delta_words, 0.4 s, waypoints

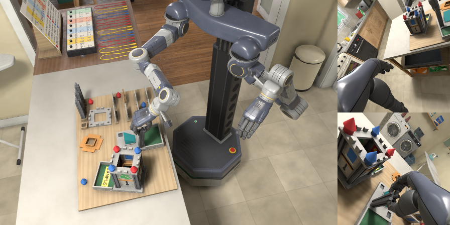R -158 1046 774, -13 99 11, -96 -9 -26, 16, tips 14 30 124, 24 62 125, 6 62 125, -10 43 56, -22 42 51. L 288 940 715, 0 100 0, 74 0 67, 96, tips 15 12 123, 21 -106 124, 4 -106 125, -13 -107 122, -28 -104 102. Base. Camera 1219, -3 77 64, 100 3 0

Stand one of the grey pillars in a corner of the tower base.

R left 7 down 2 away 5 tipnear 2 tipright 3 close 14t500513496i499495498m500493497r500499500l501499501 L right 0 tipaway 0 B500501500
